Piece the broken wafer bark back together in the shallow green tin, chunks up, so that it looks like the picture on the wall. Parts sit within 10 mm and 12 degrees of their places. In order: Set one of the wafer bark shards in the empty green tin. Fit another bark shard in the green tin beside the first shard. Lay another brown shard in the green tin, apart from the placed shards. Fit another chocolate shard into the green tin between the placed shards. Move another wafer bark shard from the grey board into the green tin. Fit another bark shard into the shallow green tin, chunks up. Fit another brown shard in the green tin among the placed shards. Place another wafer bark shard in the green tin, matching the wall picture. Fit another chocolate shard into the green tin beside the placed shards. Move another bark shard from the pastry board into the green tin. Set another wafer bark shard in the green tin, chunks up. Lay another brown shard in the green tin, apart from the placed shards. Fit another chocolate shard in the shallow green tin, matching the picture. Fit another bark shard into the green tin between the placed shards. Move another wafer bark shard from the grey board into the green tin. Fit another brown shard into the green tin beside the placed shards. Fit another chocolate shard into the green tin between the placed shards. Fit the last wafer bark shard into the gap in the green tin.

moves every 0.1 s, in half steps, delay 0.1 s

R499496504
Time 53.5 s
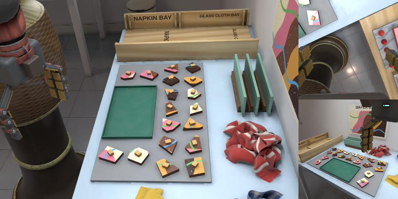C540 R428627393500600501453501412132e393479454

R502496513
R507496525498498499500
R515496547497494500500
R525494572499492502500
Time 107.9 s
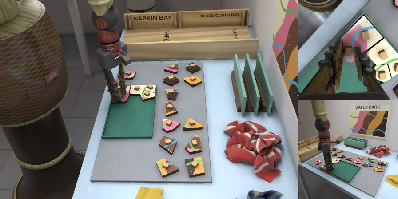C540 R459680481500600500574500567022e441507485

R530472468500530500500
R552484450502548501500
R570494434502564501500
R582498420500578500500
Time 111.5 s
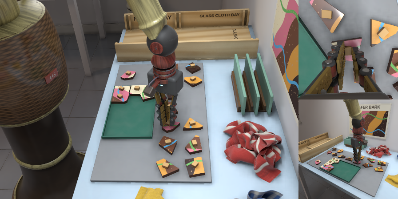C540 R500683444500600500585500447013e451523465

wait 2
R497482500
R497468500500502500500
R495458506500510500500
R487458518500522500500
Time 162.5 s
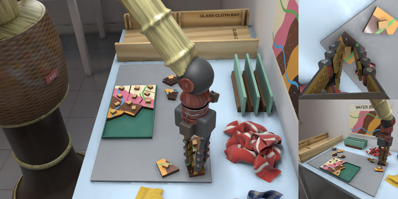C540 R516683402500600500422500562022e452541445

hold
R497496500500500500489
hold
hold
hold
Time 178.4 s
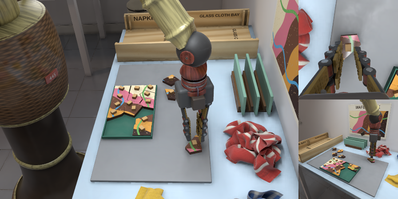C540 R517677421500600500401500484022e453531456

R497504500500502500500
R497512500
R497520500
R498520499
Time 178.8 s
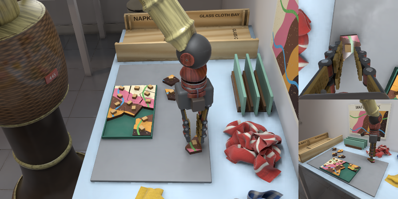C540 R518680422500600500401500485022e454533456

R497518500
R497510500
R497502500
hold
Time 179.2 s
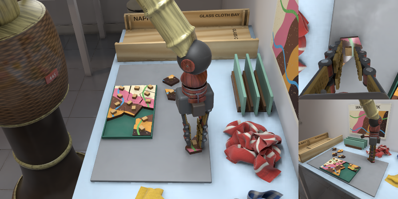C540 R518683422500600500401500485022e454536455

R497498500500500500489
hold
hold
hold
hold
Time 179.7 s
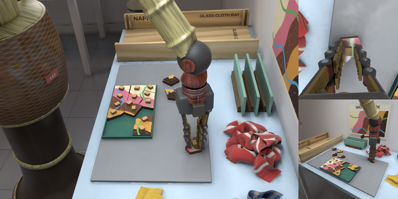C540 R518683422500600500401500485022e455536455

hold
hold
hold
R497482500
R497466500500498500500
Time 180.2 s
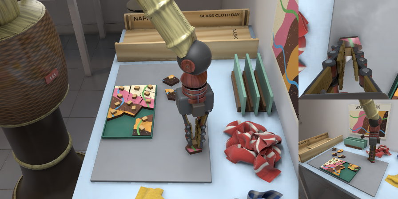C540 R518683422500600500401500485013e455536455

R492456506500488500500
R483458514500474500500
R473466525500454500500
R466472534500434500500
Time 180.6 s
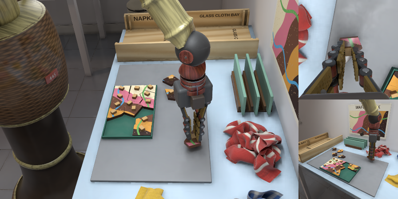C540 R516677423500600500403500477013e453530457

R455484543502416501500
R450492549502406501500
R447498552500400500500
R447498552500400500500
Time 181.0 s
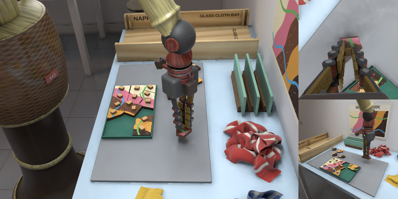C540 R508673431500600500429500429013e449521461

R447496552499400502500
R447496552500400503500
R447498552502398501500
R448496550502398501500
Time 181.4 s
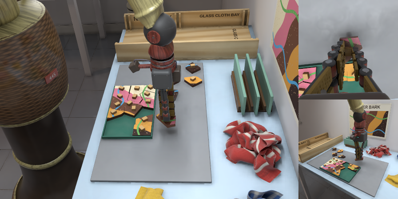C540 R496674443500600500501500400013e445514467

R445496551500398500500
R448496550500402500500
R452498546502412501500
R460498540500424503500
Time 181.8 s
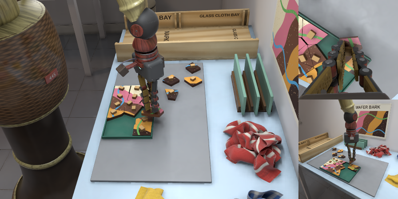C540 R487674452501600500559499420013e443510471

R469506529502442501500
R479512519500460500500
R486522509500478500500
R493524505500490500500
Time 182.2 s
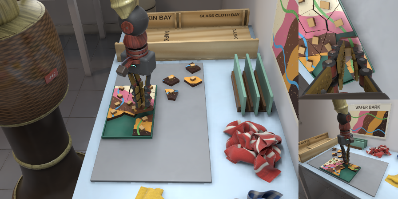C540 R481675459500600500588500452013e442510473

R496516502
hold
hold
hold
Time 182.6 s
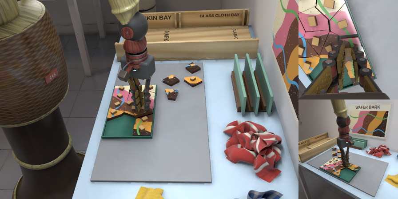C540 R480679459500600500590500456013e443512473

hold
R498500499500498500500
R498504499
R497506500
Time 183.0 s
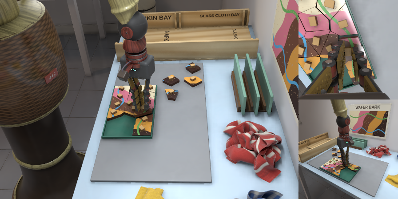C540 R480679459500600500590500456013e443512473

R497506500
R499506502
R500506503
R502506501
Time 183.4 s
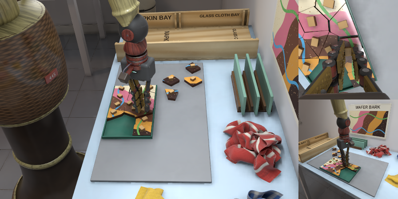C540 R480681460500600500590500457013e444514473

R500504500
hold
hold
hold
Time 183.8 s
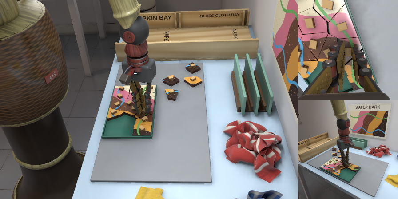C540 R481682460500600500590500457013e445515473

R497498500501498498509
hold
R497496497500500500500
hold
hold
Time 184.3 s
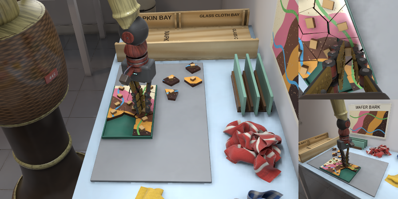C540 R481682460500600500590500457015e445515473

R497498500
R497490500
R497476500
R503464505500502500500
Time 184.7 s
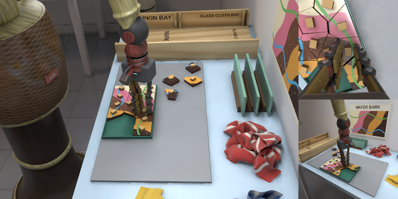C540 R481682460500600500590500457022e444514473

R511464518500508500500
R525474535500516500500
R541486554500524500500
R556494573500534500500
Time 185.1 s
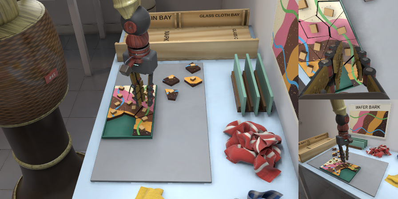C540 R483676463500600500588500452022e444510477

R564498588501540498500
R572496594501544498500
R571496596501544498500
R571494596501544498500
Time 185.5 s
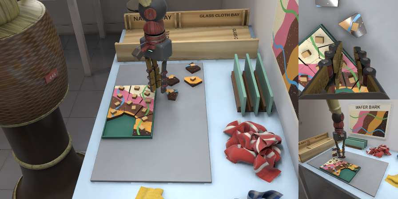C540 R498676483500600499569500428022e451514492

R571496596501544498500
R573496595501546498500
R572498597501546498500
R567496590503542497500
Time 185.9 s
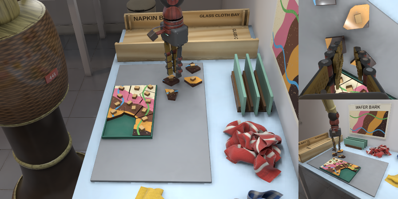C540 R511676500500600499547499412022e455517502

R558496580503538497500
R545498561501530498500
R531502543501520498500
R520504526501512498500
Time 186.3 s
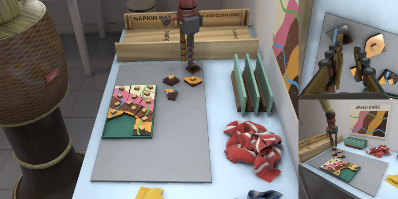C540 R524676517500600499522499402022e460523512

R508504512503508500500
R502500504
R497498500501500498500
hold
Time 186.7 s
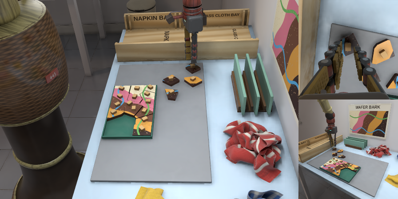C540 R527677521500600500515500401022e461525513

hold
R498496499
R498502499
R497510500500502500500
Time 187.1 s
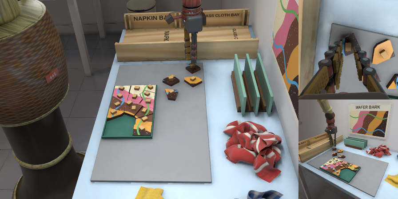C540 R527677521500600500516500401022e461526513

R496516499
R496520499
R497518500
R497514500
